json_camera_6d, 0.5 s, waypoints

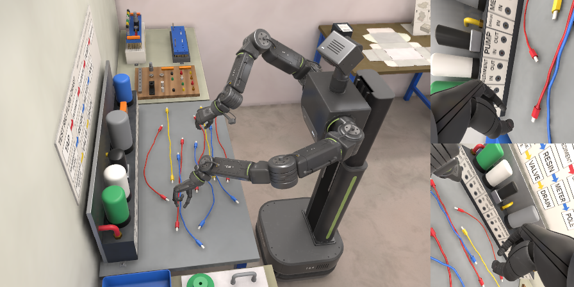R -52 -66 1520, -12 47 87, -97 14 -21, 3, tips 13 28 103, 14 50 104, 5 37 61, -9 34 55, -18 33 50. L -134 241 1430, -11 98 16, 99 13 -8, 8, tips 13 -24 104, 13 -54 105, 5 -37 62, -8 -33 55, -18 -33 50. Base. Camera 1279, 4 -72 -69
{"right": {"position": [-0.052, -0.066, 1.520], "rotation": [0.222, 0.871, -0.438, -0.967, 0.141, -0.210], "gripper": 0.003, "thumb": [0.013, 0.028, 0.103], "index": [0.014, 0.050, 0.104], "middle": [0.005, 0.037, 0.061], "ring": [-0.009, 0.034, 0.055], "little": [-0.018, 0.033, 0.050]}, "left": {"position": [-0.134, 0.241, 1.430], "rotation": [0.102, -0.152, 0.983, 0.988, 0.130, -0.083], "gripper": 0.008, "thumb": [0.013, -0.024, 0.104], "index": [0.013, -0.054, 0.105], "middle": [0.005, -0.037, 0.062], "ring": [-0.008, -0.033, 0.055], "little": [-0.018, -0.033, 0.050]}, "base": [0.000, 0.000, 0.000]}

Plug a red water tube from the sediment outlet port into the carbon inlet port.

{"right": {"position": [-0.157, 0.030, 1.680], "rotation": [0.262, 0.949, -0.177, -0.939, 0.209, -0.273], "gripper": 0.011, "thumb": [0.012, 0.022, 0.104], "index": [0.013, 0.056, 0.105], "middle": [0.005, 0.037, 0.061], "ring": [-0.009, 0.034, 0.056], "little": [-0.018, 0.033, 0.051]}, "left": {"position": [-0.149, 0.270, 1.455], "rotation": [0.102, -0.152, 0.983, 0.988, 0.130, -0.083], "gripper": 0.011, "thumb": [0.013, -0.022, 0.105], "index": [0.013, -0.056, 0.105], "middle": [0.005, -0.037, 0.062], "ring": [-0.009, -0.034, 0.056], "little": [-0.017, -0.033, 0.050]}, "base": [0.000, 0.000, 0.000]}
